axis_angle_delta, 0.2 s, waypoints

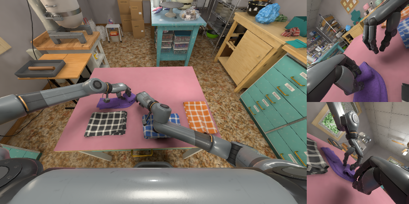R 496 87 174, 42 31 -85, 66 53 52, 6, tips 17 35 123, 25 59 125, 6 58 125, -14 59 121. L 557 185 155, 10 -11 -99, -66 73 -15, 22, tips 17 -28 124, 25 -66 125, 6 -66 125, -14 -67 121. Base. Head 0 54. Camera 123 0 695, 58 0 -81, 0 -100 0

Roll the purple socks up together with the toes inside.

right position: 0.0 0.0 0.0; gripper: 0.7; thumb: 0.0 0.0 0.0; index: 0.0 -0.1 0.0; middle: 0.0 0.0 0.0; ring: 0.0 0.0 0.0
left position: 0.0 -0.2 0.3; gripper: 2.2; thumb: 0.0 0.0 0.0; index: 0.0 0.0 0.0; middle: 0.0 0.0 0.0; ring: 0.0 0.0 0.0
base: 0.0 0.0 0.0
head: 0.0 -0.2
